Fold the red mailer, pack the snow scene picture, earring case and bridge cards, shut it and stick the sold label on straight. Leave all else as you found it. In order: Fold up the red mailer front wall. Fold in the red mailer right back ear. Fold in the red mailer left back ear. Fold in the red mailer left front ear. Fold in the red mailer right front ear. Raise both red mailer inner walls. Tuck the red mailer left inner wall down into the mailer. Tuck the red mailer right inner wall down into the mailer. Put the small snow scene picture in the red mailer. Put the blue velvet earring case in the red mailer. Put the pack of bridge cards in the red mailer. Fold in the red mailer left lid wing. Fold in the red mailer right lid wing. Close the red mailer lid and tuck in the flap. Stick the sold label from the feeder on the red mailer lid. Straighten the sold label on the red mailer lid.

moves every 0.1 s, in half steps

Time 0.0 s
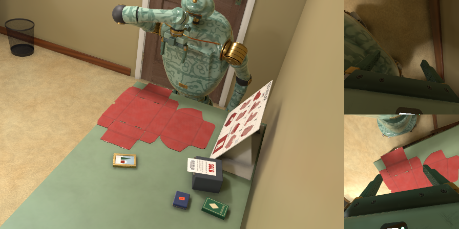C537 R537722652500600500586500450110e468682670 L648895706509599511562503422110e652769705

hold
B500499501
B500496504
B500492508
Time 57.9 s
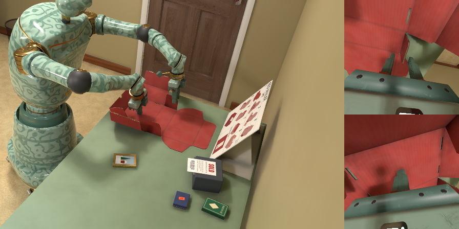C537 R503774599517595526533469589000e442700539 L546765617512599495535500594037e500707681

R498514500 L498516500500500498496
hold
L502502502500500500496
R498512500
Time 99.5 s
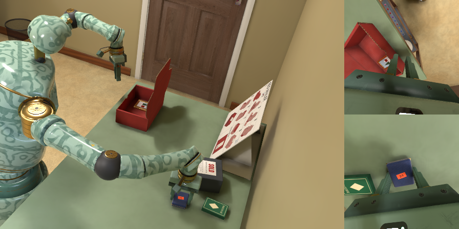C537 R549775471500600500403500524055e482711444 L472746622512598483466520592021e408698674

R497372505500502500500e498442504
R494390508
R488422514
R478456525500502500500
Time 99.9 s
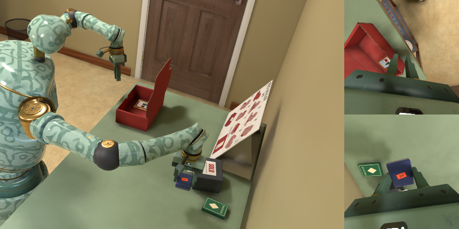C537 R548750472500600500403500525055e481701444 L472746622512598483466520592021e407697674

R454480553
R431490579502502501500
R418494595502502501500
R414496599501504503500
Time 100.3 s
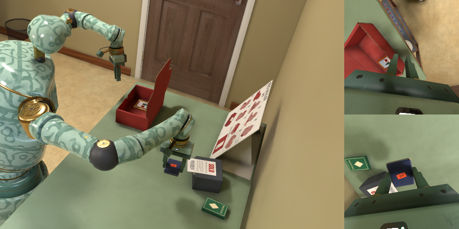C537 R536747487501600500404501526055e479699441 L472746622512598483466520592021e407697674

R411498600
R410498602502502501500
R411498604502502501500e513474527
R412498603
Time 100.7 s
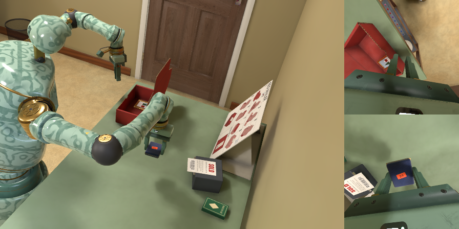C537 R517747507501600499404501529055e480695445 L472746622512598483466520592021e408698674

R412498603502502501500
R410498602502504501500
R410498602
R415498605502502501500
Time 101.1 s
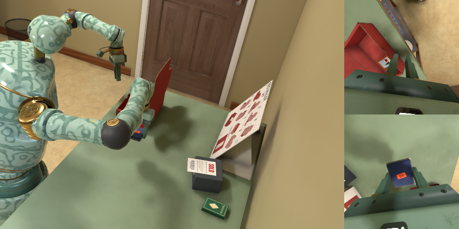C537 R499747528501600499405501531055e485689457 L472746622512598483466520592021e408698674

R441500607
R469500610504502502500
R496502620504504502500
R512502626
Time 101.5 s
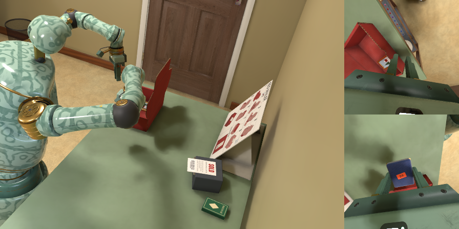C537 R491747551500600499405500532055e490685479 L472746622512598483466520592021e408698674

R519504632501502498500
R520504633501504498500
R519506627
R519510614504502497500
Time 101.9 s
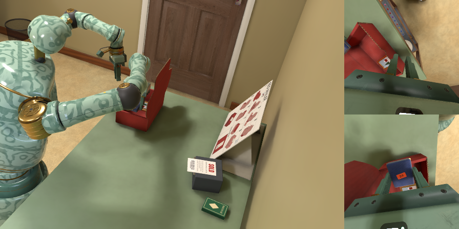C537 R495748578499600498406500535055e489688507 L472746622512598483466520592021e408698674

R513518579504502497500
R506532544
R503568520
R502598510
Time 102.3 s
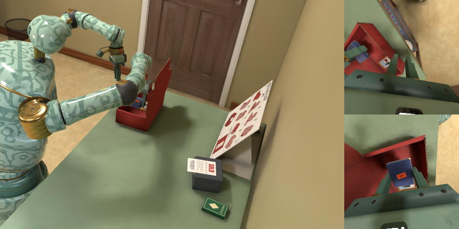C537 R497756589500600499407500536055e487695518 L472746622512598483466520592021e408698674

R500594504
R497568501
R498544499
R498530499
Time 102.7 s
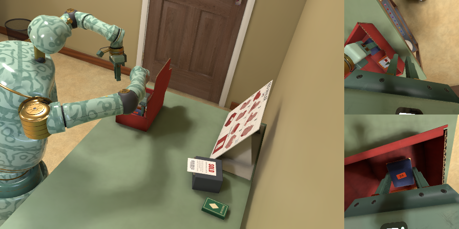C537 R497772590500600500407500536055e488705519 L472746622512598483466520592021e408698674

R498518499
R498510499500500500510
hold
R500500500
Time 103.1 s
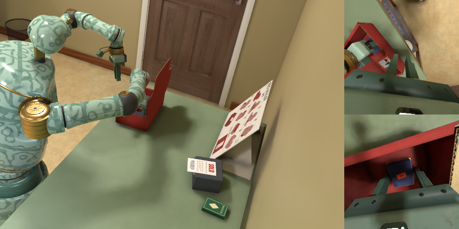C537 R497775590500600500407500536065e488706519 L472746622512598483466520592021e408698674

hold
hold
hold
R500446500e496460498
R500394500
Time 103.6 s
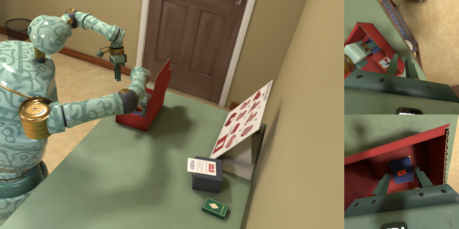C537 R498768590500600500407500536065e488704519 L472746622512598483466520592021e408698674

R498382495501502498500
R496406486501504498500
R494436469501508498500
R490460450502512496504
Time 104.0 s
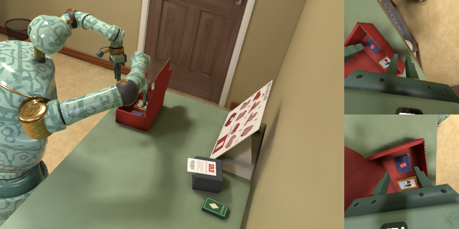C537 R497751587501600501408501538065e487691515 L472746622512598483466520592021e408698674

R486478416504522493500
R479488385506530489500
R476492370506532489500
R477492368506532489505
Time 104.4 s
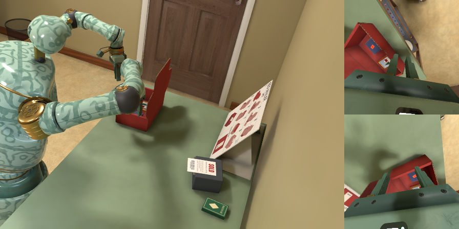C537 R493748562510599504418506557074e489682492 L472746622512598483466520592021e408698674

R480492370505532491500
R489492372505532491500
R511494388503530490500
R541498404502528492504
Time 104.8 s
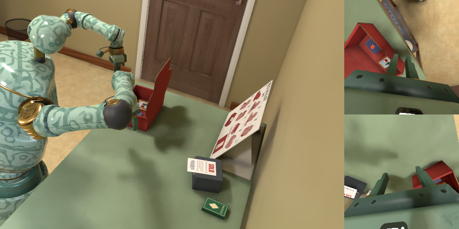C537 R493747537519598505434509574078e484679466 L472746621512598483466520592021e407698674

R572500411502528492500
R593500409503530490503
R599500407504532488500
R600500406504532488500
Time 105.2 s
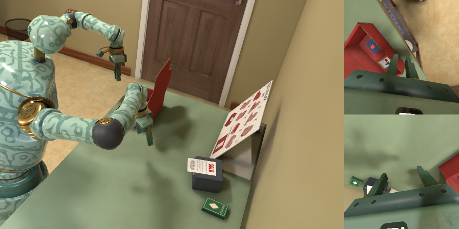C537 R512747519526596504452510587081e479685449 L472746622512598483466520592021e408698674

R601500407504530488500
R601500407504530488504
R601500407504532488500e485522469
R602500405505532487500e486518475
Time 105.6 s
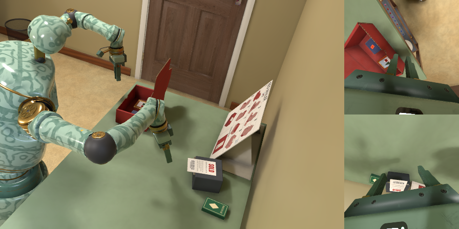C537 R531747502532595501470509595085e475691440 L472746622512598483466520592021e407698674

R602498405503530486500
R601498407503530486505
R600498406504530488500
R601498404504532488500
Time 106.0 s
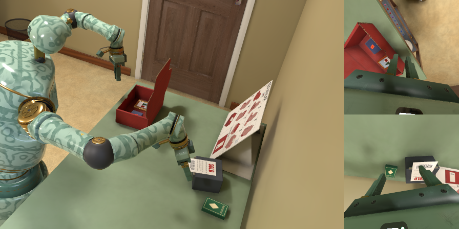C537 R552747483539592497492507599090e475695438 L472746622512598483466520592021e407698674

R600500406503532486500
R594502412503530486503e519510524
R569508434502522488500e517504523
R541518461502518492500e512512515
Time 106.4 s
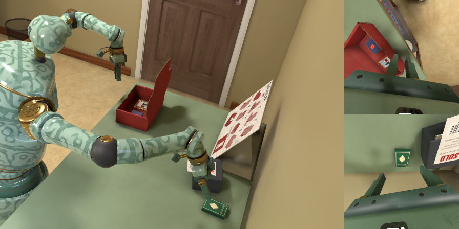C537 R572748465545589491515503599093e479697443 L472746622512598483466520592021e408698674

R519540481502518492500e508520506
R510560489503518490500e506522501
R505550496502514492500
R500528496500508496503
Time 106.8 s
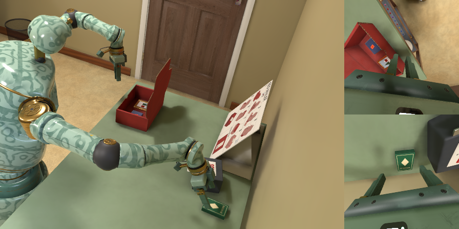C537 R574759463548587487526500597093e481701444 L472746622512598483466520592021e408698674

R498510499
hold
hold
hold
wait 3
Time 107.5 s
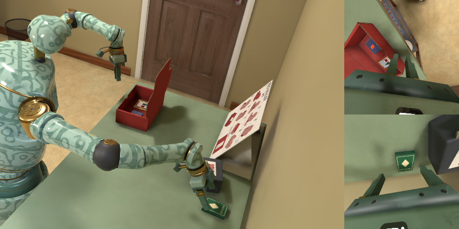C537 R574759463548586486527500596096e481701444 L472746622512598483466520592021e408698674

R522526505500502500491
R543552509500502500489
R542562506
R530550498
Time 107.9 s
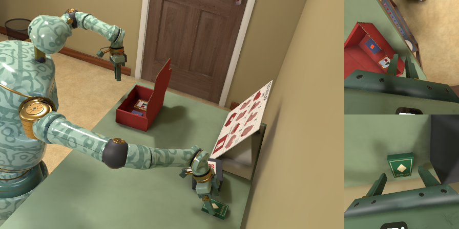C537 R581769464548587486528500596085e486706452 L472746622512598483466520592021e408698674

R519532494
R514522496
R506516497
R503510499
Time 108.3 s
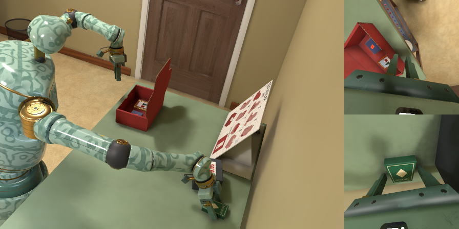C537 R584774464548587486528500596085e488711456 L472746622512598483466520592021e408698674

R500504500
hold
hold
R500500500
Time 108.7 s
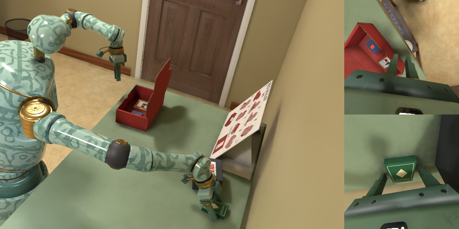C537 R584774464548586487528499596085e488711456 L472746622512598483466520592021e408698674

R500496500500500500462
hold
hold
hold
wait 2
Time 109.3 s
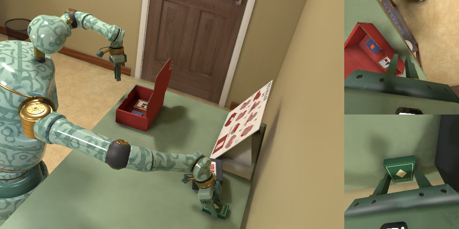C537 R584774464548586487528500596061e488711456 L472746622512598483466520592021e408698674

hold
hold
R499496502
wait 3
R496446500
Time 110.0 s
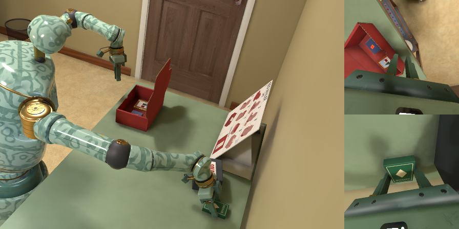C537 R584774464548586487528500596061e488711456 L472746622512598483466520592021e408698674

R492394503
R481370506e484434478
R470384514499498502500
R458412523499492502500
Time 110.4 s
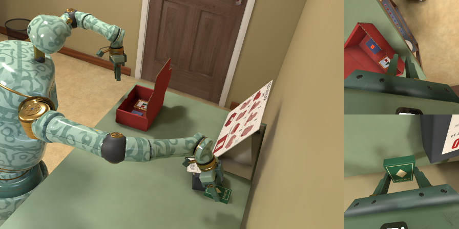C537 R581751466549586487526500596061e485699451 L472746622512598483466520592021e407697674

R447444536502486501500
R428470555502476501500
R407484573501466503500
R398490582501462503500e461492450
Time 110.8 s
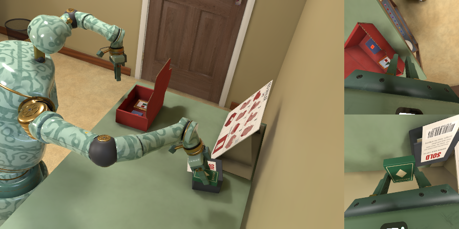C537 R566743476550586495510500599061e477695440 L472746622512598483466520592021e408697674

R396494585502462501500
R396496585501462503500
R396496585501462503500
R394496584501462503500
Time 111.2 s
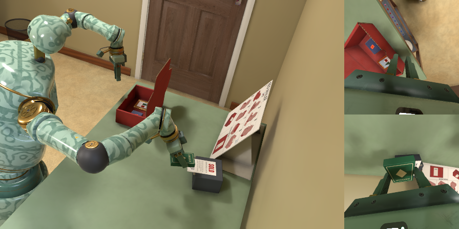C537 R545742494550586508483500598061e471695433 L472746622512598483466520592021e408698674

R394494584502460501500
R394494584501460503500e493490496
R393496586501460503500e501482507
R393494586501460503500
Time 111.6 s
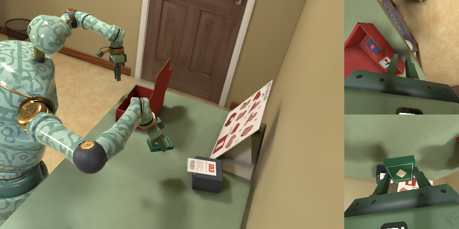C537 R523741511545586522456501590061e469693433 L472746622512598483466520592021e408698674

R393494586502460501500
R396496590502460501500
R404498596501460503500
R417502606501458503500
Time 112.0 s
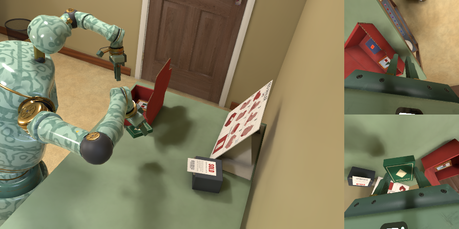C537 R502740530537587533433501574061e474689439 L472746622512598483466520592021e408698674

R430504615502458501500e547470586
R442506623502458501500
R453506627502460501500
R474510626502468501500
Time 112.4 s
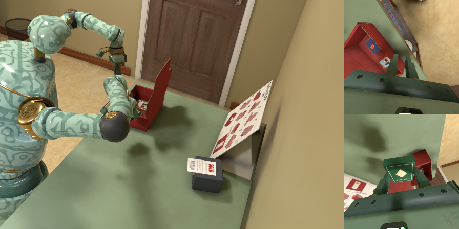C537 R490742555526587542414500551061e485684460 L472746622512598483466520592021e408698674

R497512625502476501500
R521512624502484501500
R535512622503492499500
R542512622501496498500
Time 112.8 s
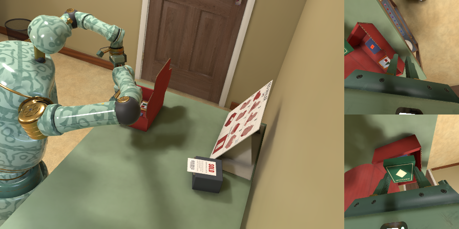C537 R493745580519587545408500540061e491687484 L472746622512598483466520592021e408698674

R545512621501496498500
R543514620503494499500
R541518615
R533524592502498496500
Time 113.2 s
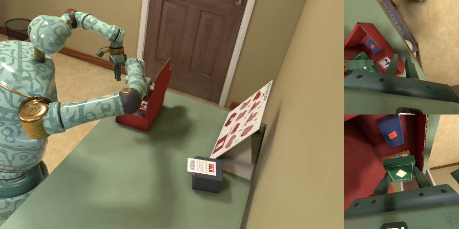C537 R502748605517587546407499537061e490694508 L472746622512598483466520592021e408698674

R524534567502498496500
R513554536e492538537
R505574516e497540519
R501574503
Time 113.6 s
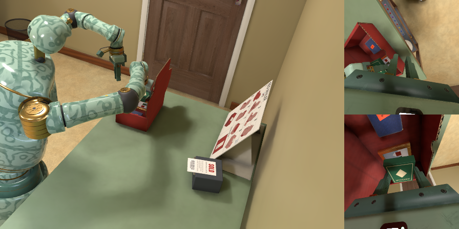C537 R506759615518587546407500536061e488703518 L472746622512598483466520592021e408697674

R498562499
R498544499
R498530499
R498518499
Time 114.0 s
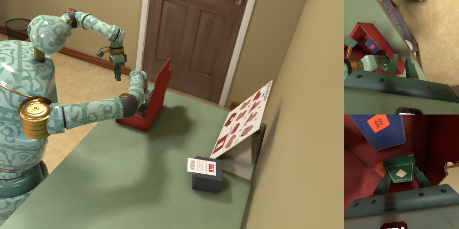C537 R506769615518587546407500536061e488709519 L472746622512598483466520592021e408697674

R498510499500498500511
hold
hold
hold
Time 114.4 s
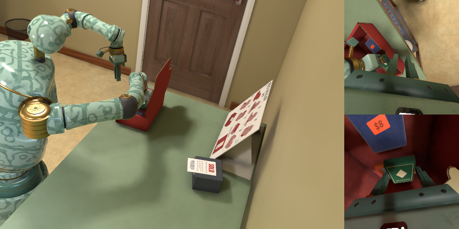C537 R506770615518587547407500535072e488709518 L472746622512598483466520592021e408697674

hold
hold
R500454500
R499406497500502500493
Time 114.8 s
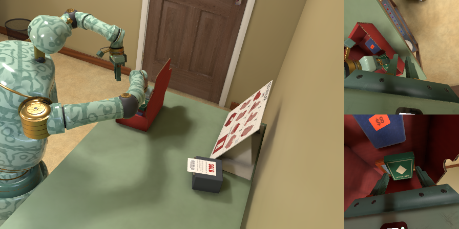C537 R506764615517587547407500536070e488708518 L472746622512598483466520592021e408698674

R496384491502508501500e498426487
R488396480502518505478
R480410460503534511500
R473418445508548515479
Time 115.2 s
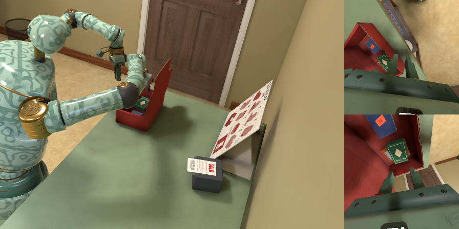C537 R503744609521587545415494552029e488693513 L472746622512598483466520592021e407698674

R469424434509556516500
R466430432509556516478
R466430432509556518500e472414447
R468434436509554518500
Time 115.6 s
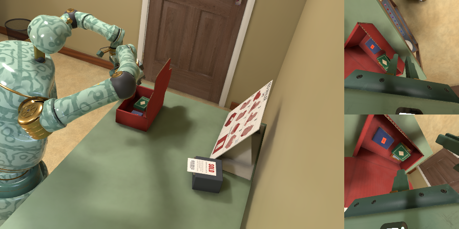C537 R497731597528586542439482577000e484675502 L472746622512598483466520592021e407698674

R481458458505534512500
R492486485500514504500
R499500497
hold
